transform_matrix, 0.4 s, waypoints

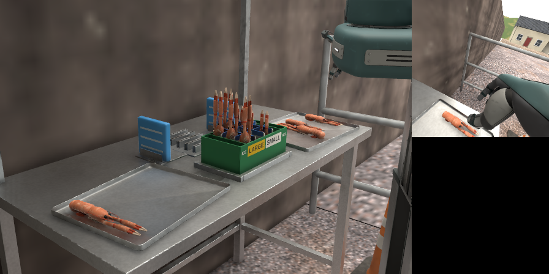R 81 -695 207, 36 -21 -91, -50 -87 0, 22, tips 15 21 125, 16 73 125, 6 44 74. Base. Camera 242 1052 522, 18 -93 -32, -98 -19 0
matrix: 0.786 -0.501 0.363 0.081 -0.454 -0.866 -0.211 -0.695 0.420 0.001 -0.907 0.207; gripper: 0.022; thumb: 0.015 0.021 0.125; index: 0.016 0.073 0.125; middle: 0.006 0.044 0.074
base: 0.000 0.000 0.000

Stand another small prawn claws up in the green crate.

matrix: 0.747 -0.555 0.366 0.051 -0.499 -0.832 -0.243 -0.695 0.439 -0.001 -0.898 0.072
